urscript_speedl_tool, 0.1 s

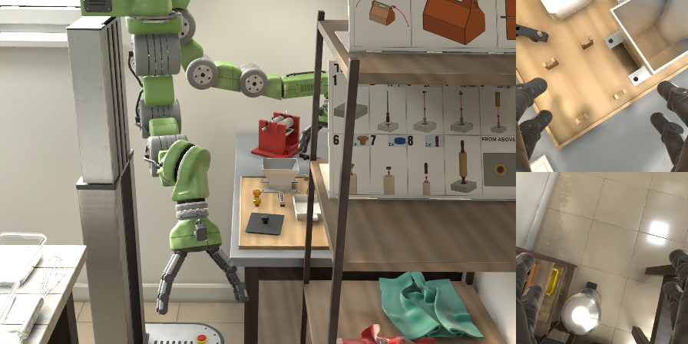R -92 659 925, 13 87 -48, -96 -1 -29, 126, tips 18 -74 147, 18 74 147, -18 74 147, -18 -74 147. L 218 754 1914, -26 87 -42, -85 0 53, 107, tips 18 61 147, 18 -61 147, -18 -61 147, -18 61 147. Base. Camera 869, 1 40 92, 100 -2 0

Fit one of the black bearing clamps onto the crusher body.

speedl(in_tool([-0.003, -0.003, -0.009, 0.00, 0.00, 0.00]), a=5) # right
rq_move(0) # right
set_thumb([0.000, 0.000, 0.000]) # right
set_index([0.000, 0.000, 0.000]) # right
set_middle([0.000, 0.000, 0.000]) # right
set_ring([0.000, 0.000, 0.000]) # right
speedl(in_tool([-0.007, 0.004, -0.002, 0.00, 0.00, 0.00]), a=5) # left
rq_move(38) # left
set_thumb([0.000, 0.000, 0.000]) # left
set_index([0.000, 0.000, 0.000]) # left
set_middle([0.000, 0.000, 0.000]) # left
set_ring([0.000, 0.000, 0.000]) # left
set_base([-0.004, 0.200, -0.01])
